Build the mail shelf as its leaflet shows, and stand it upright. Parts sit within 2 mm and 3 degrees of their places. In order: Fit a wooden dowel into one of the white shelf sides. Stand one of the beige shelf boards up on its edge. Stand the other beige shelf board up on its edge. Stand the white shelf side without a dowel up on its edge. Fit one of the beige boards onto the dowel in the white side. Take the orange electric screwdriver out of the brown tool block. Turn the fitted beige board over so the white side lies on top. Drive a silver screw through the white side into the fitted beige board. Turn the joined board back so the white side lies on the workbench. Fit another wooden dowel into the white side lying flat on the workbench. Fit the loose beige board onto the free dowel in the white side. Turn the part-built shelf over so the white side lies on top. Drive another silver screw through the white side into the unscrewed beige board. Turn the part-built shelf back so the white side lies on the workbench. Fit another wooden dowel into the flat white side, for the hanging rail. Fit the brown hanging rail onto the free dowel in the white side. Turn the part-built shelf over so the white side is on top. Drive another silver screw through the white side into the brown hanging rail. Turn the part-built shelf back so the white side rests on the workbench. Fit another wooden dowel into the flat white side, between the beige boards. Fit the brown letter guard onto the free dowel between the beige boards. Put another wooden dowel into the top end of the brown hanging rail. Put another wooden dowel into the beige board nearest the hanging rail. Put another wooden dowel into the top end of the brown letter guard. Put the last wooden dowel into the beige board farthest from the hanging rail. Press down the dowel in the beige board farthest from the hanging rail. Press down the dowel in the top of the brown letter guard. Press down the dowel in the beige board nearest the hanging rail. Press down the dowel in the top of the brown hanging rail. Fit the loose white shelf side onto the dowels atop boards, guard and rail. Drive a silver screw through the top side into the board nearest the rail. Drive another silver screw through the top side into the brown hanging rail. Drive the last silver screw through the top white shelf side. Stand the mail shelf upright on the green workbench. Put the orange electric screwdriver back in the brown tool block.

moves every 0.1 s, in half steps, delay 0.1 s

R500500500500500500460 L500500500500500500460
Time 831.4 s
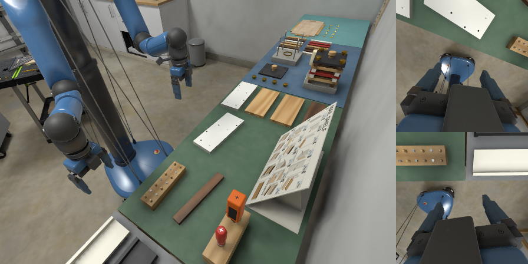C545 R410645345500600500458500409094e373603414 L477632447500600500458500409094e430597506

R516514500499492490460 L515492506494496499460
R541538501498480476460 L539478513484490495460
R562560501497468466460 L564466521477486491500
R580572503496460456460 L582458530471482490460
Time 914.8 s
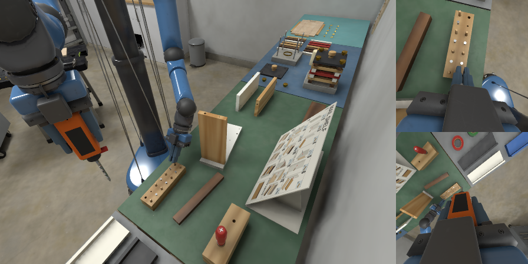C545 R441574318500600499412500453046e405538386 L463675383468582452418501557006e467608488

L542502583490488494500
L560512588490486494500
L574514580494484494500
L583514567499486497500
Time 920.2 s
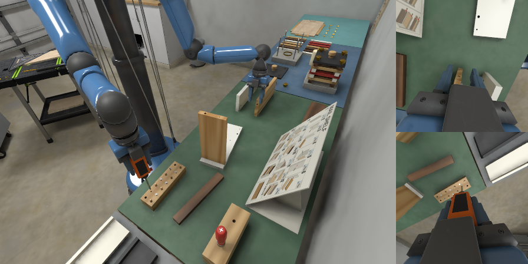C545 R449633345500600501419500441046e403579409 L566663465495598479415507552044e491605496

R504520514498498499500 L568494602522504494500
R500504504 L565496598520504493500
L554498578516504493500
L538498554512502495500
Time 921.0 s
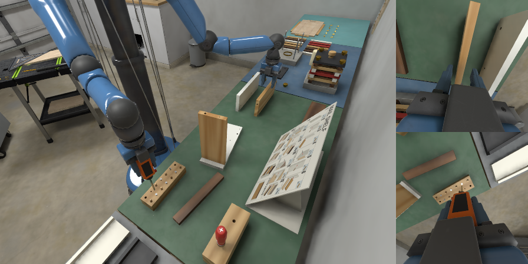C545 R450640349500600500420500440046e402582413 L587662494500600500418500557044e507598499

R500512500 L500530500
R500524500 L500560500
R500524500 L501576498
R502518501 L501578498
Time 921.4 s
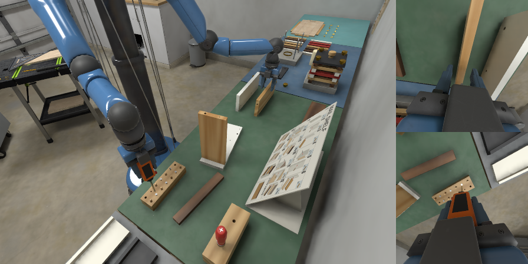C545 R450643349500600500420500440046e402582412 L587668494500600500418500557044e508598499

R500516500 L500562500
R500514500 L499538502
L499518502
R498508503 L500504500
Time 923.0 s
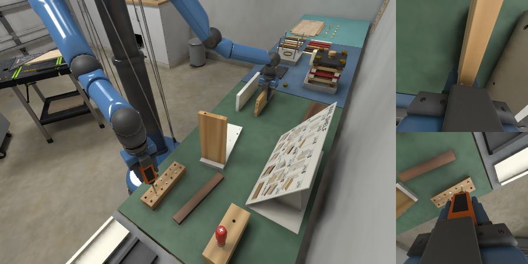C545 R450646349500600500420500440046e402581412 L587683494501600500418500557022e512595499

hold
hold
R498482499 L497474494502502497500
R498460499 L491448483508506493500
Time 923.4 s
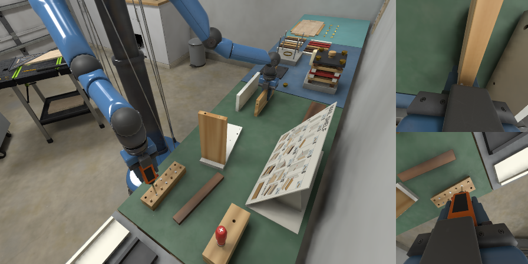C545 R450646349500600500420500440046e402581412 L587683494501600500418500557022e512595499

R498444499 L480442458520512482500
R498438499 L468442435531516467500
R505424491 L463442421534520457500
R511410481500502500500 L465444413530522453500
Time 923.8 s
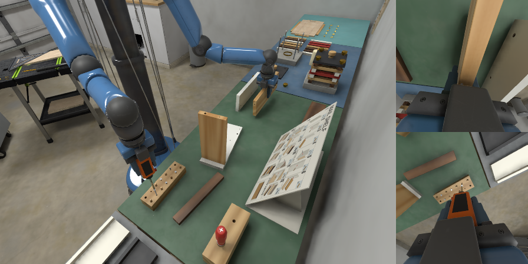C545 R450636348500600500420500440046e402582412 L583671485516598514423503564022e496603495

R518400473502502501500 L465450410525526450500
R523396469 L462458411520528449500
R523394469502500501500 L455464414519532451500
R522394471 L450468420519536451500
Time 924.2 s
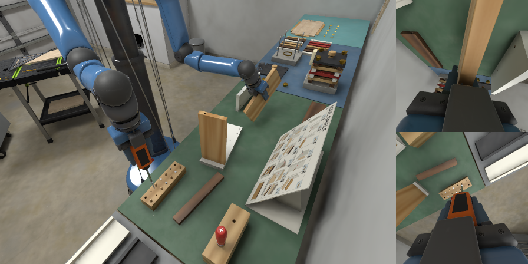C545 R454615343499600501420500441046e407571405 L575660465555579526440515579022e476608494

R520392470 L441472426517540452500
R518392469498500499500 L435474432517544455500
R516394472 L430476438516544456500
R517400475497500498500 L423478441515546458500
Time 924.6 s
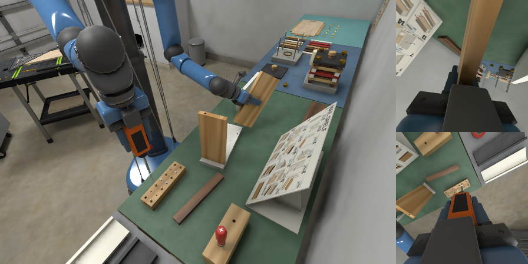C545 R459592335499600501420500441046e413553397 L562653447586550514474519595022e464609502

R516418481 L419480441515548458500
R510442487497500498500 L414482441514548460500
R505470496 L410484440511548462500
R500490500 L408484439507546465500
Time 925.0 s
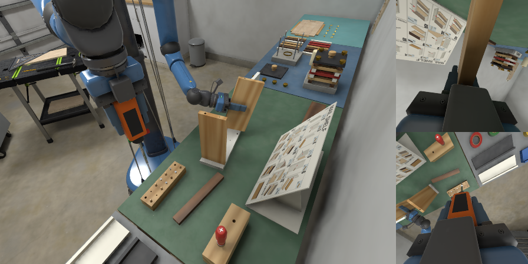C545 R462575331500600499420500441046e416538393 L544649434597519484514510598022e460609513

L425488449503538471500
L448494465501526482500
L473498482501514491500
hold
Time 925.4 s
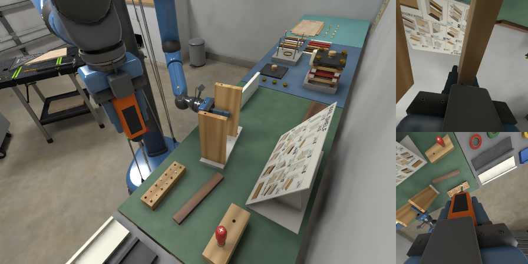C545 R462574331501600499420500441046e416538393 L527646422590500457543501590022e461608517

hold
R499496502
hold
hold
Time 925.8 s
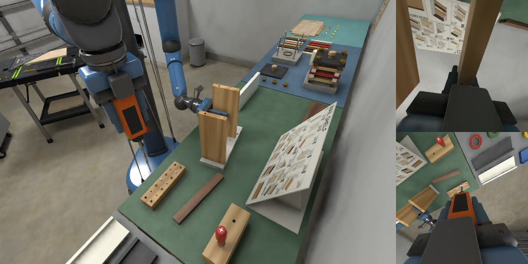C545 R462574331501600499420500441046e416538393 L526647422589499455545500589022e461608517

hold
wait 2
L501506503500498500500
L501516503
L501518503
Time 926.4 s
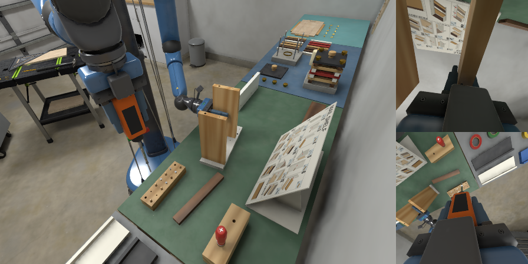C545 R462574331501600499420500441046e416537393 L526647422590499456544500590022e461608516

L499516502
L499514502
L499512502
hold
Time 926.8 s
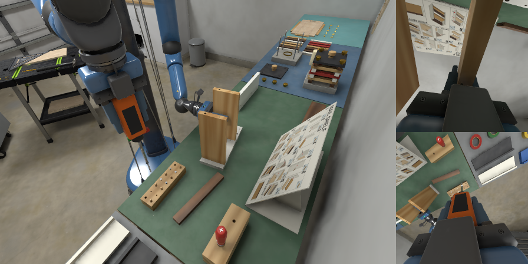C545 R462574331501600499420500441046e416537393 L526651422590499456544500590022e462608514

R499496502 L499504502
hold
hold
L499512502
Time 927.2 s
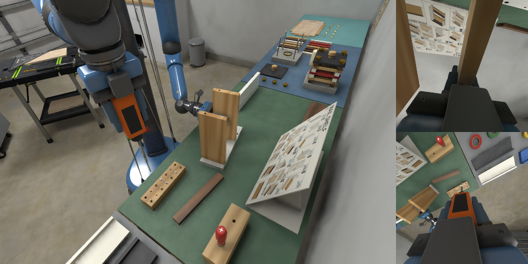C545 R462574331501600499420500441046e416538393 L526652422590499456544500590022e462608514

L499522502
L499526502
L501532503
L501536503
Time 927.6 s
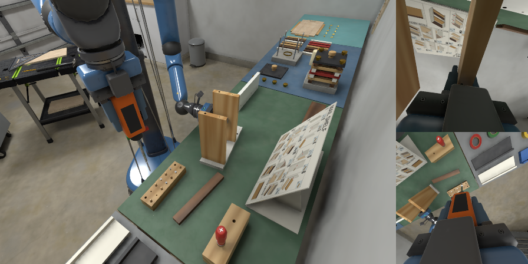C545 R461573331501600499420500441046e416537393 L526654422590499456544500590022e462609512

L501536503
L501534503
hold
hold
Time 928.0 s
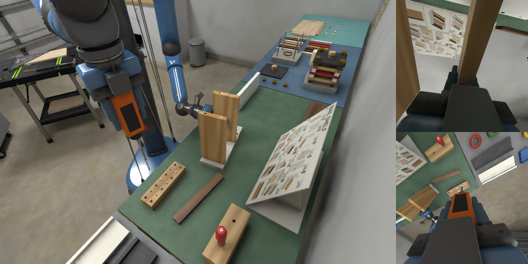C545 R461573332501600499420500441046e416538393 L526655422590499456544500590022e462609510

hold
hold
hold
L501510503
L499490502497500501500
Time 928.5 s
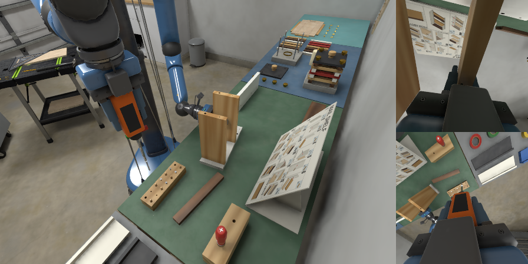C545 R461573332501600499420500441046e416538393 L526656422590499456544500590022e462609510

L497464498487502502500
L495436493470506503500
L492432493451508508500
L490442494441510510500
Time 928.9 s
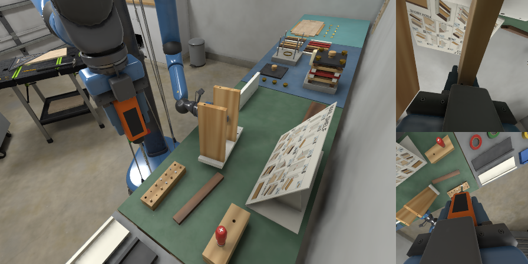C545 R462574330500600499419500441046e416537393 L526650420589497454546509588022e461609515

L491458492438512510500
L493474489439512513500
L495486488440512516500
L494494487439512518500
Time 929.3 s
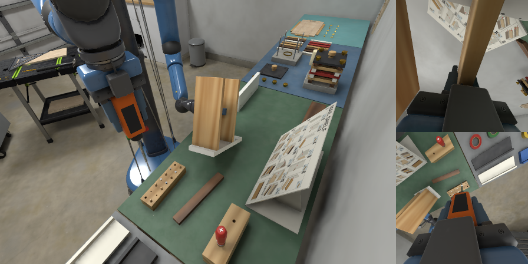C545 R462573331501600499419500441046e416537393 L524641418585481451551554567022e461608514

L494502490441512519500
L493508492440512520500
L492510493440512523500
L492512493442512524500
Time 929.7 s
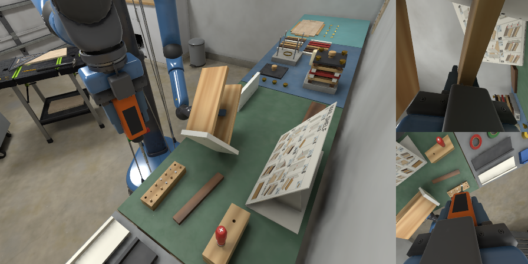C545 R462574330500600499420500441046e416537393 L523642415584471453546584530022e463609506

L493514492442512524500
L494514490443512527500
L496514491444510528500
L495512493443510529500
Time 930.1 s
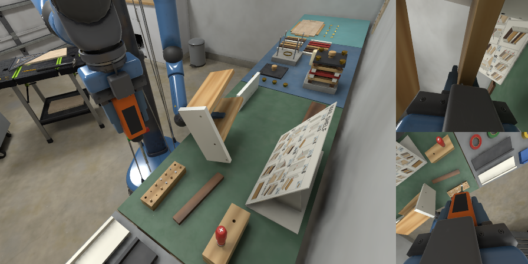C545 R462574330501600499420500441046e416537393 L521646413585468459530595487022e464609496

L493510492445512530500
L495510493447512531500
L495510493447512531500
L494510490449512532500
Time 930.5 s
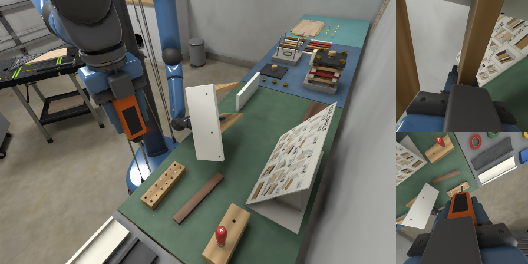C545 R462574330500600499420500441046e416537393 L520649412588471463509587452022e465608488

L494510490450512534500
R501496505 L494506490452512535500
R523498525502496501500 L494504490454514536500
R546498548503488502500 L492504490454514536500
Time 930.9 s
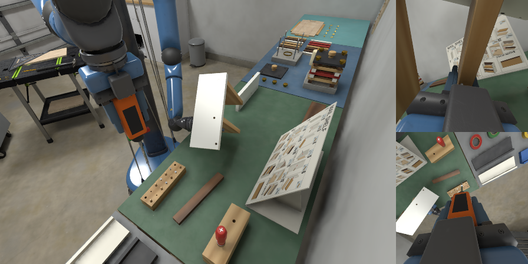C545 R463574331500600499420500440046e416538393 L519652409592482465480555419022e464608488

R566498569502484504500 L492504490454512536500
R580500581503482502500 L494504490456512535500
R581500587502480501500 L494506490463510532500
R579498588502478501500 L493510492470508527500
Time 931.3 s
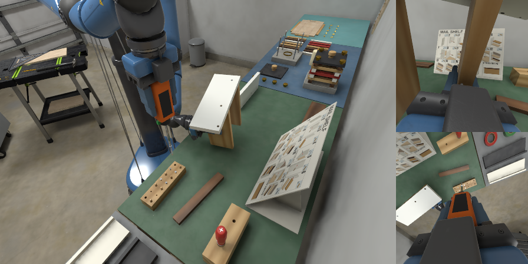C545 R478575346498600502428500431046e424536400 L518654406592496460461514409022e464609493

R576498588502480501500 L494518494484506516500
R571498588501480498500 L497524498495504504500
R569498591501480498500 L497516501
R568496593500480500500
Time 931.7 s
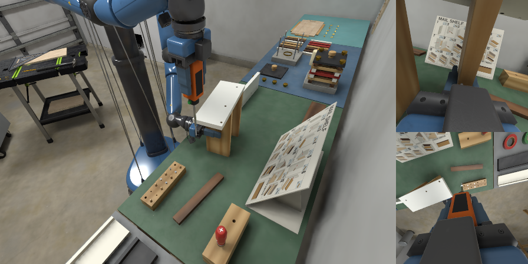C545 R494575363498600502439500421046e433535410 L517658404590501457457499410022e464609493

R568494598499480497500
R567494599499480497500
R561496598499480497500
R557496593498480496500
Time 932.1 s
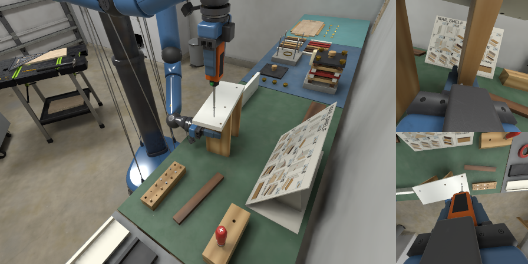C545 R509575384498600501451500413046e441533421 L517659404590501457457500410022e464609492

R543498576498484496500
R529496554499490497500
R513496529501496498500
hold
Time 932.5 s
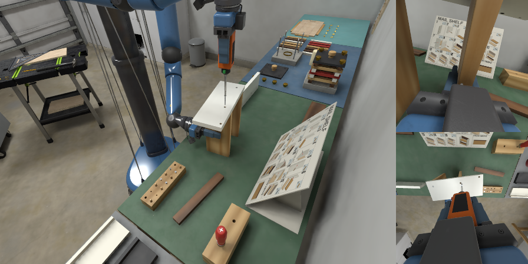C545 R519575402500600500463500407046e446533431 L517659404590501457457500410022e464609492

hold
R498498499
hold
hold
R502498501
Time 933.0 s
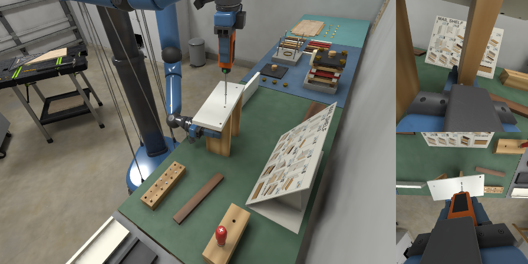C545 R519575402501600500463501407046e446532431 L517659404590501457457500410022e464609493

hold
hold
hold
R498500503
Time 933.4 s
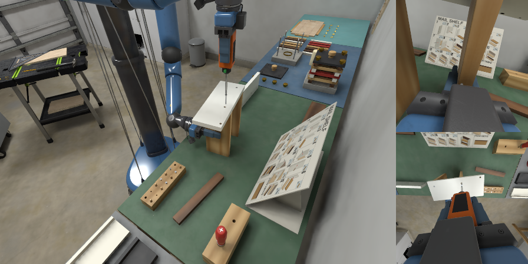C545 R520575402501600500463501407046e446532431 L517659404590501457457500410022e464609493

R497504505
R497506505
R497506505
R498508503
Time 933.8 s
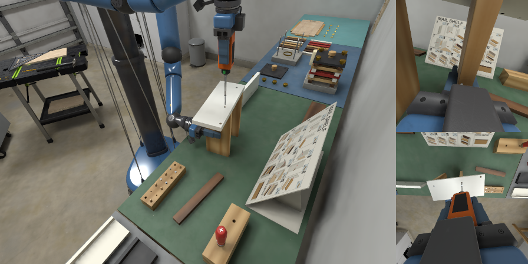C545 R519576403501600500463501407046e446534432 L517659404590501457457500410022e464609493

R501510503
R502508501
R502508501
R499508502
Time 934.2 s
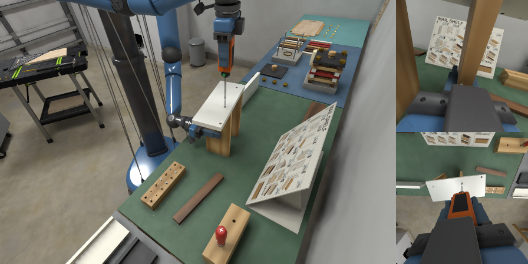C545 R519579403501600500463501407046e446536432 L517659404590500457457500410022e464609493

R499508502
R500508500
R500508500
R499510502
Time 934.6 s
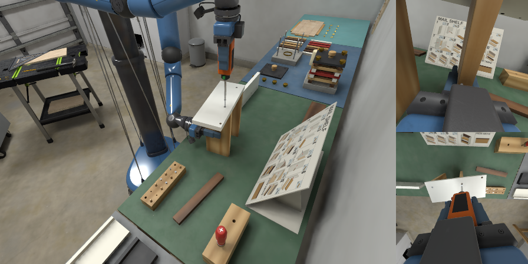C545 R519581403501600500463501407046e445537432 L517659404590500457457500410022e464609493

R501510503
R502508501
R502506501
R500510500
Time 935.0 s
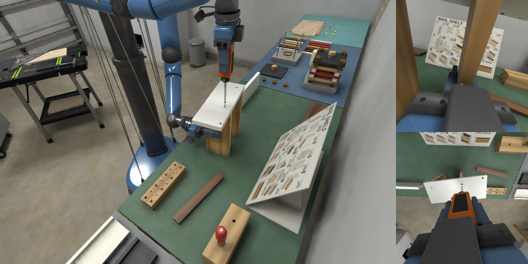C545 R519584403501600500463501407046e445538432 L517659404590500457457500410022e464609493

R499514502
R500498500 L500498500500500500500
R500498500
hold
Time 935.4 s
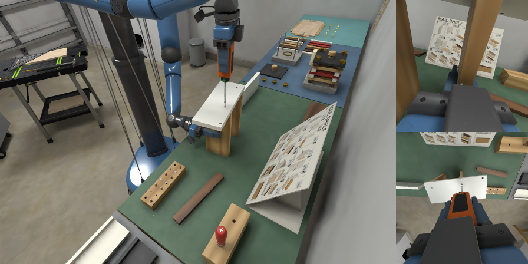C545 R519583403501600500463500407046e445538432 L517659405590500457457500410022e464609492

hold
hold
hold
hold
hold
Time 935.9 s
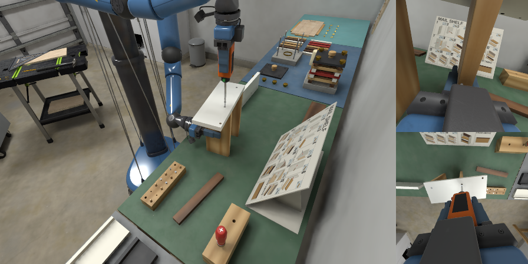C545 R519583403501600500463500407046e445538432 L517659405590500457457500410022e464609493

R499502502
R499508502
R499514502
R499520502
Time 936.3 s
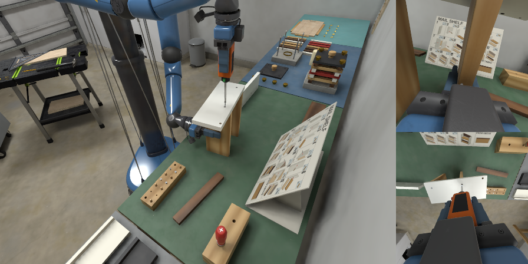C545 R519584403501600500463500407046e445538432 L517659405590500456456500410022e464609493

R500526500
R500532500
R497536501
R497540501
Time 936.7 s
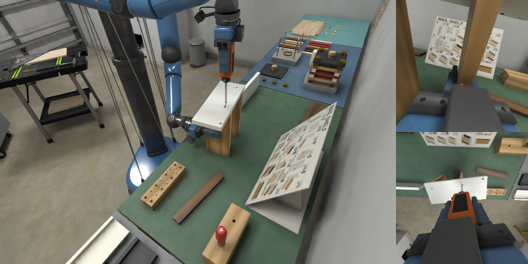C545 R519584403502600500463500407046e445538432 L517659405590500456456500410022e464609492

R497542501
hold
R500542500502500501500
R501544498
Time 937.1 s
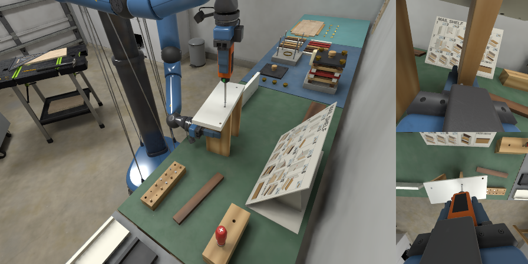C545 R519584403501600500463500407046e445538432 L517659405590500456456500410022e464609492

hold
hold
R500544500
hold
